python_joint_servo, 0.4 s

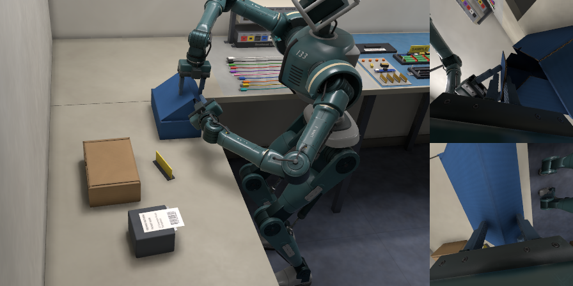R joints 114 14 -110 86 -70 76 -26, 489 -24 153, 9 1 -100, -100 -4 -9, 63. L joints 46 43 -57 98 -34 43 -45, 462 22 146, 4 -100 0, 78 4 -63, 13. Torso joints 340. Base. Camera 792 1583 1105, -20 -79 -58, -98 19 8
right.servo_j([1.984, 0.247, -1.921, 1.505, -1.228, 1.333, -0.449])
right.gripper.move(0.063)
left.servo_j([0.804, 0.757, -0.998, 1.714, -0.598, 0.750, -0.794])
left.gripper.move(0.013)
torso.move(0.340)
base.move(0.000, 0.000, 0.000)

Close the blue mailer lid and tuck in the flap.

right.servo_j([1.977, 0.244, -1.925, 1.501, -1.233, 1.327, -0.448])
right.gripper.move(0.062)
left.servo_j([0.923, 0.833, -1.045, 1.577, -0.597, 0.910, -0.603])
left.gripper.move(0.012)
